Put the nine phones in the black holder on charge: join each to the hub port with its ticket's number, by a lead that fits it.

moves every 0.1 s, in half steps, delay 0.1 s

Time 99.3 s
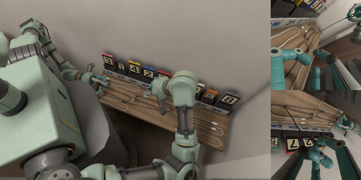C561 R511664339467587537423453542017t500527600i511505645m490505643e529650258 L448701370594516470512402486010t500499647i516491609m483490608e360637418

R489594496484498459500
R478590500485498454500
R467586500486498453500
R463584502487498451500e462544532
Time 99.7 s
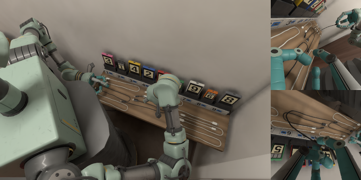C561 R510680339488595528414476544017t500527600i511505645m490505643e524657261 L448701370594516470512402486010t500499647i516491609m483490608e360637418

R461582501488498452500e456548532
R459582502489498454500
R457578503491498458500
R454576502492500464500
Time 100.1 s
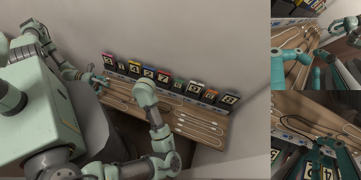C561 R505694339514597521410503544017t500527600i511505645m490505643e517664266 L448701370594516470512402486010t500499647i516491609m483490608e360637418

R453572503493500472500
R450570502495502480500e443550521
R452566501495502485500e443548516
R453560500495502489500
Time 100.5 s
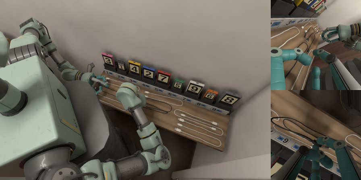C561 R498707340528594517412518544017t500527600i511505645m490505643e508672269 L448701370594516470512402486010t500499647i516491609m483490608e361637418

R464546499496500491500
R473534500497500493500
R484518499
hold
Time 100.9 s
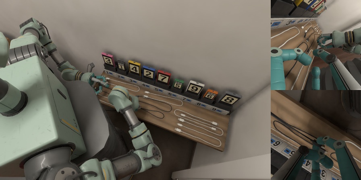C561 R492714340533593515413524544017t500527600i511505645m490505643e503676271 L448701370594516470512402486010t500499647i516491609m483490608e360637418

hold
R499498498
R499498498
hold
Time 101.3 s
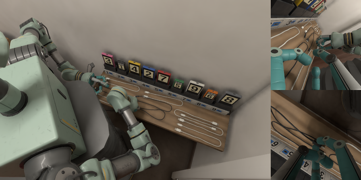C561 R492715341534593515414525544017t500527600i511505645m490505643e503676271 L448701370594516470512402486010t500499647i516491609m483490608e360637418

hold
hold
hold
hold
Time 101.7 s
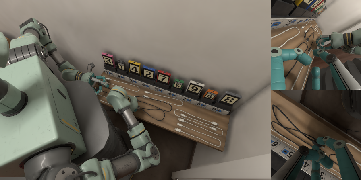C561 R492715341534593515414525544017t500527600i511505645m490505643e503676271 L448701370594516470512402486010t500499647i516491609m483490608e360637418

R496500500498500501500
R492504502495500503500
R487508506491502504500
R484512508487502504500
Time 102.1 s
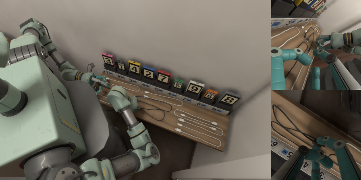C561 R491716341533593513413525543017t500527600i511505645m490505643e502676273 L448701370594516470512402486010t500499647i516491609m483490608e360637418

R484516508488502503500
R487516504490500503500
R491512500
R495508498
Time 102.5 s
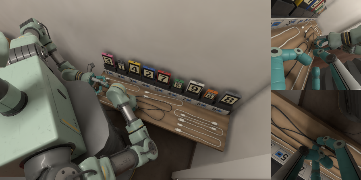C561 R489719342532595507413526542017t500527600i511505645m490505643e500676276 L448701370594516470512402486010t500499647i516491609m483490608e360637418

hold
hold
hold
hold
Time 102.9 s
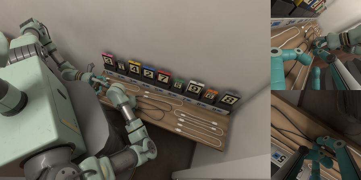C561 R488720342531595506413526542017t500527600i511505645m490505643e499676276 L448701370594516470512402486010t500499647i516491609m483490608e360637418

hold
Rt500501501i506503499m494503499
Rt500501502
R501498497t500501501i506503499m494503499
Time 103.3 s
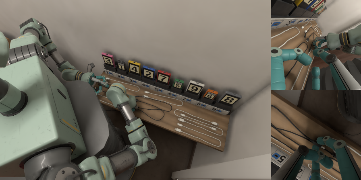C561 R488720342531595506413526542020t500528600i513506644m488506642e499676276 L448701370594516470512402486010t500499647i516491609m483490608e360637418

Rt500499498i506504501m493504501
Ri503503502m495503503
Ri501502502m498502503
Ri500501502
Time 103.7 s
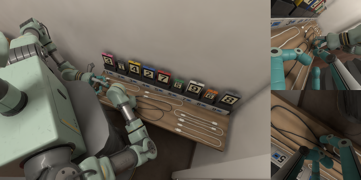C561 R489720342531595506413526542031t500527599i519510645m481510644e500676276 L448701370594516470512402486010t500499647i516491609m483490608e360637418

Rm501500501
Rt500501501i499500501
Ri499500501m500500501
Rt500501502i499501502
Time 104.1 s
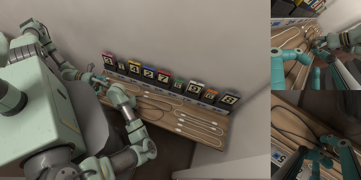C561 R488720342531595506413526542030t500527599i518510646m481511646e500676276 L448701370594516470512402486010t500499647i516491609m483490608e360637418

hold
Rt500500502i501502501
Ri502503501
R499496498i503504500
